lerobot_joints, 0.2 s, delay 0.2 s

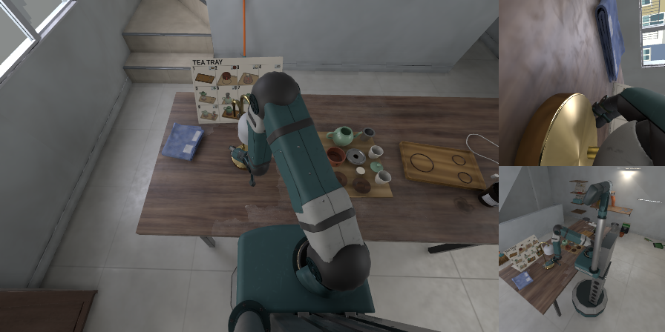R joints -23 58 120 -49 -52, 541 189 19, 54 -28 -79, 46 89 0, 96, tips 13 -25 117, 20 115 119, 3 113 122. Torso joints 663. Base. Head 0 60. Camera 6 172 848, 50 0 -87, 0 -100 0
{"j1.pos": -23.4, "j2.pos": 57.7, "j3.pos": 120.3, "j4.pos": -48.9, "j5.pos": -52.1, "grip.pos": 100, "thumb_x.pos": 12.9, "thumb_y.pos": -24.8, "thumb_z.pos": 116.5, "index_x.pos": 20.4, "index_y.pos": 115.2, "index_z.pos": 119.1, "middle_x.pos": 3.4, "middle_y.pos": 112.9, "middle_z.pos": 121.7, "t1.pos": 662.7, "forward.pos": 0.0, "left.pos": 0.0, "turn_left.pos": 0.0, "pan.pos": 0.1, "tilt.pos": 60.0}

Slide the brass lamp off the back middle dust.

{"j1.pos": -33.2, "j2.pos": 57.9, "j3.pos": 120.3, "j4.pos": -48.6, "j5.pos": -51.9, "grip.pos": 100, "thumb_x.pos": 15.9, "thumb_y.pos": -4.7, "thumb_z.pos": 123.6, "index_x.pos": 20.4, "index_y.pos": 91.8, "index_z.pos": 126.0, "middle_x.pos": 4.3, "middle_y.pos": 102.1, "middle_z.pos": 123.6, "t1.pos": 662.5, "forward.pos": -0.1, "left.pos": 0.0, "turn_left.pos": 0.0, "pan.pos": 0.1, "tilt.pos": 60.0}
